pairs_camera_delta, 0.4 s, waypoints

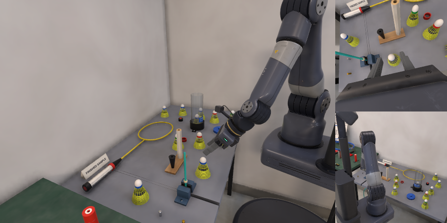R 160 141 710, -53 63 56, 45 -35 82, 50. Base. Camera 526, -6 -93 -36

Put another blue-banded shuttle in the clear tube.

position x=+0 y=+14 z=-3 rotation rx=-0.7 ry=-3.0 rz=-0.9 | base forward=+0 left=+0 turn_left=+0.0
